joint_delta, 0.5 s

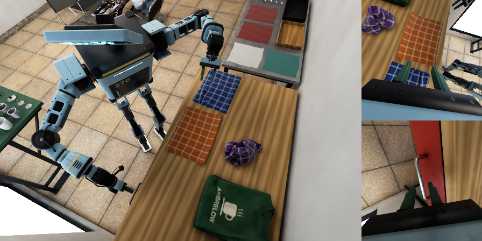R joints 90 56 -98 83 83 -29 -96, 584 -339 756, 45 30 -84, 70 47 54, 31. L joints 121 98 -87 128 111 -67 -27, 384 363 1050, 33 -47 -82, -82 -57 0, 50. Torso joints 434. Base. Camera 937 -148 1852, -44 25 -86, 56 82 -5

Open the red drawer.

R487481503471509511485500 L500500500499500500500500 B500500500
